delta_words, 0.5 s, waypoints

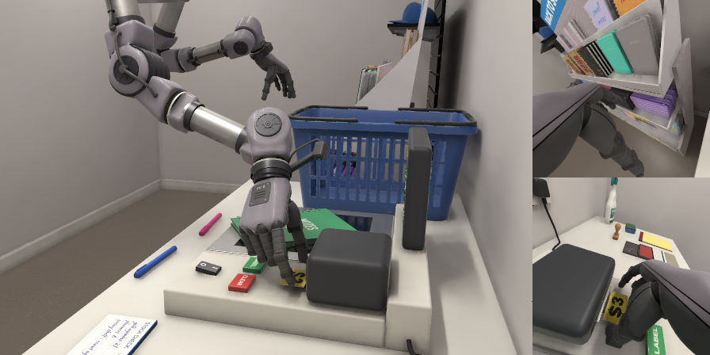R 42 308 678, 33 94 -10, -38 4 -92, 44, tips 15 6 121, 24 87 122, 5 43 74, -11 40 66, -27 37 60. L 38 121 1577, 2 100 -1, -75 1 -66, 96, tips 15 12 123, 26 -105 124, 5 -106 125, -16 -106 122, -40 -102 103. Base. Camera 329, 0 24 97, 100 0 0

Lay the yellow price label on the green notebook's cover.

R down 17 tipaway 0t500500500i500500500m500500500r500500500l500500500
